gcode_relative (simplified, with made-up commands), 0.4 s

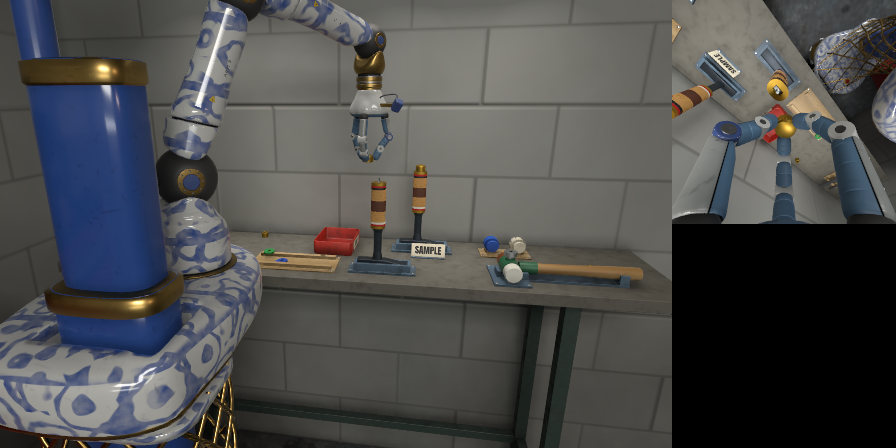R 377 -304 293, 0 -1 -100, -32 95 -1, 21, tips 0 -17 147, 16 10 146, -16 9 146. Base. Camera -684 -406 431, 95 16 -28, 17 -99 -1

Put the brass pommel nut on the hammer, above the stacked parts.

G91 G1 X-7.9 Y-24.5 Z-7.6 A0.3 B0.0 C3.3 S5.7
